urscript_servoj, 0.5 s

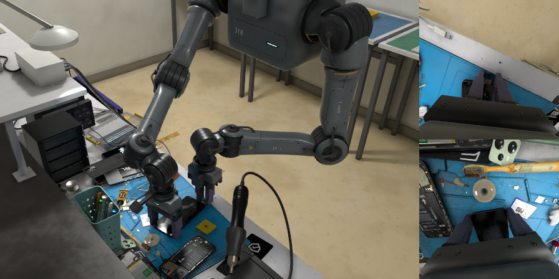R joints 44 -12 -46 39 -68 -64 -86, 488 71 17, 0 0 -100, 23 -97 0, 76. L joints -4 7 -42 105 22 -98 33, 324 51 18, 0 0 -100, -23 97 0, 25. Torso joints 469. Base. Camera 946 801 910, -53 -63 -57, -76 64 1
servoj([0.7741, -0.2070, -0.7995, 0.6888, -1.1793, -1.1230, -1.5037]) # right
rq_move(50) # right
servoj([-0.0684, 0.1265, -0.7247, 1.8291, 0.3909, -1.7056, 0.5784]) # left
rq_move(187) # left
set_torso([0.469])
set_base([0.000, 0.000, 0.0000])

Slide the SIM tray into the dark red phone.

servoj([0.7765, -0.2089, -0.7966, 0.6819, -1.1798, -1.1208, -1.5070]) # right
rq_move(77) # right
servoj([-0.0883, 0.1527, -0.7675, 1.8589, 0.4012, -1.7010, 0.6138]) # left
rq_move(190) # left
set_base([0.000, 0.000, 0.0006])
